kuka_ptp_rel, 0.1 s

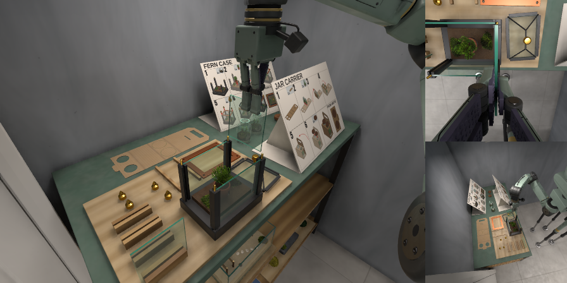R joints 72 116 -58 111 128 -106 50, 581 -35 276, 0 2 -100, 5 -100 -2, 2. Torso joints 605. Base. Camera 312 295 444, 66 -53 -53, -63 -77 -1

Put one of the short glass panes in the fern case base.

PTP_REL {A1 -0.07, A2 -0.09, A3 -0.37, A4 0.46, A5 -0.35, A6 0.19, A7 0.17}
GRIP(0.0)
